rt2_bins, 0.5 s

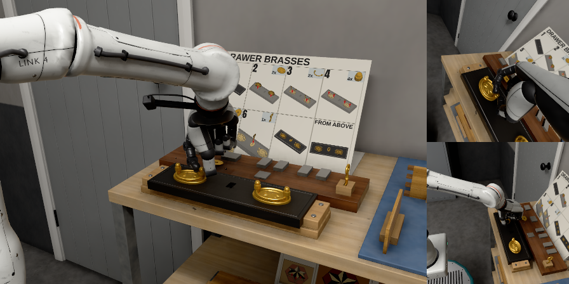R 564 -2 60, 0 0 -100, 85 53 0, 0, tips 13 57 155, 37 74 156, 9 63 102, -14 58 91, -31 57 82. Base. Camera -158 -458 471, 80 47 -37, 50 -87 -3

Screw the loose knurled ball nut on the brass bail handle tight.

0 128 128 128 128 128 128 255 132 126 128 125 130 128 128 128 128 128 128 128 128 128 128 128 128 128
